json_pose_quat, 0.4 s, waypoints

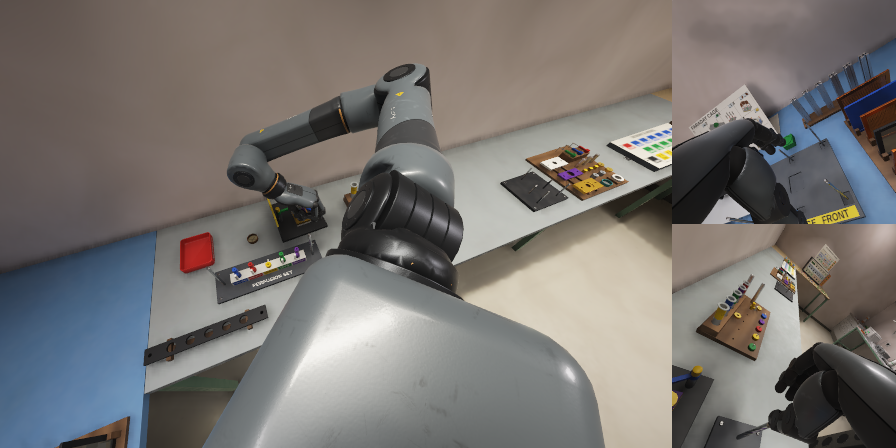R 327 -405 195, -6 2 -100, -86 -51 4, 22, tips 17 28 124, 25 66 125, 6 66 125, -13 40 66. L 328 402 262, 0 1 -100, -51 -86 -1, 96, tips 17 13 122, 29 -106 123, 6 -107 125, -18 -107 121. Base. Head -65 54. Camera 80 -67 714, 25 -54 -81, -91 -42 0
{"right": {"position": [0.327, -0.405, 0.195], "rotation": [0.004, 0.868, -0.496, -0.032], "gripper": 0.022, "thumb": [0.017, 0.028, 0.124], "index": [0.025, 0.066, 0.125], "middle": [0.006, 0.066, 0.125], "ring": [-0.013, 0.040, 0.066]}, "left": {"position": [0.328, 0.402, 0.262], "rotation": [0.005, -0.964, 0.264, 0.000], "gripper": 0.096, "thumb": [0.017, 0.013, 0.122], "index": [0.029, -0.106, 0.123], "middle": [0.006, -0.107, 0.125], "ring": [-0.018, -0.107, 0.121]}, "base": [0.000, 0.000, 0.000], "head": [-1.140, 0.938]}

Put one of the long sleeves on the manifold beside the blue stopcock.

{"base": [0.000, 0.000, -0.023]}
